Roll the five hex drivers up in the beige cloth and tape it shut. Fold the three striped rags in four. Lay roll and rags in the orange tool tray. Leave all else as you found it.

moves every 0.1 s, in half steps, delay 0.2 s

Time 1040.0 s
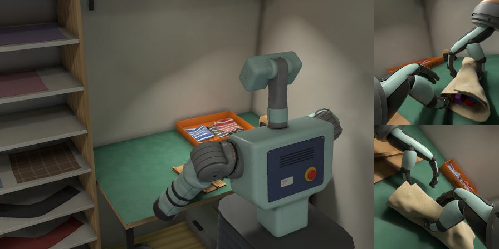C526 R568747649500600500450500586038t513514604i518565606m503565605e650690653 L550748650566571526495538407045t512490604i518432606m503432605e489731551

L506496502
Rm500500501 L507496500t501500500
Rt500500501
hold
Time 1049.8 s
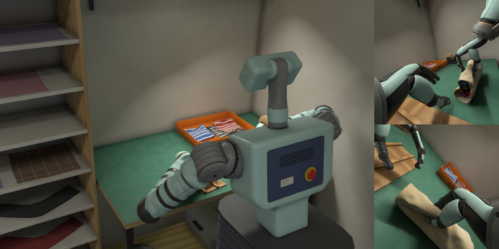C526 R567740648500600500450500586008t512523605i517544606m502543605e649686654 L537737639566571526495538407045t513489605i518432606m503432605e476726540

R501490498
hold
hold
hold
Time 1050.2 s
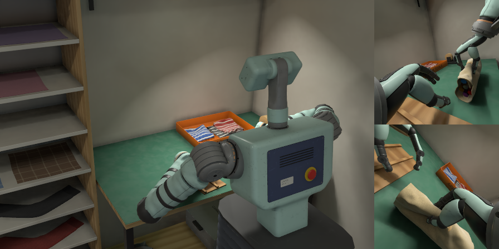C526 R567739648500600500450500586008t512523605i517544606m502543605e649685655 L537737639566571526495538407045t513489605i518432606m503432605e476726540

hold
hold
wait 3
R501494498499500504500
R501492498498500506500
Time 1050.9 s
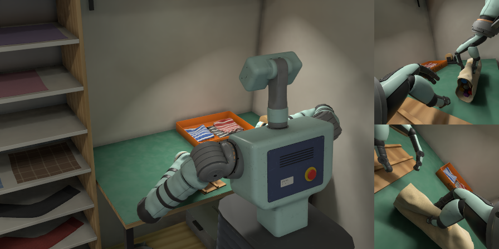C526 R567739648500600500450500586008t512523605i517544606m502543605e649685655 L537737639566571526495538407045t513489605i518432606m503432605e476726540

R501494498498500506500
R500494500497500508500t503526491
R500492500496500509500
R500492500497500508500
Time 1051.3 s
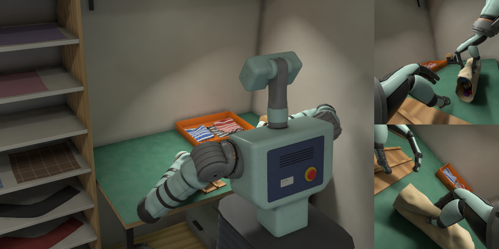C526 R567738648496600498450499586008t512523605i517544606m502543605e651685654 L537737639566571526495538407045t513489605i518432606m503432605e476726540

R501494498497500508500
R503494500496500509500
R502494501496500509500
R500492500497500508500
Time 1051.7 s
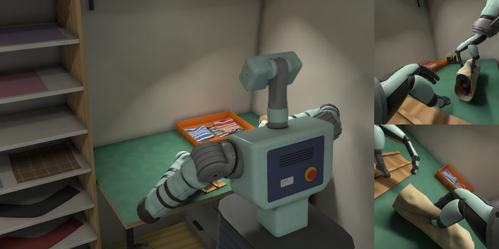C526 R567737649490599496450499586008t512523605i517544606m502543605e655684652 L537737639566571526495538407045t513489605i518432606m503432605e476726540

R501494498498500506500
R501494498498500506500
hold
hold
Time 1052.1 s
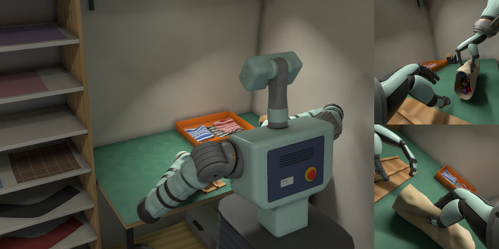C526 R567737649484599493450498586008t512523605i517544606m502543605e658684651 L537737639566571525495538407045t513489605i518432606m503432605e475726540

R500496497
hold
hold
hold
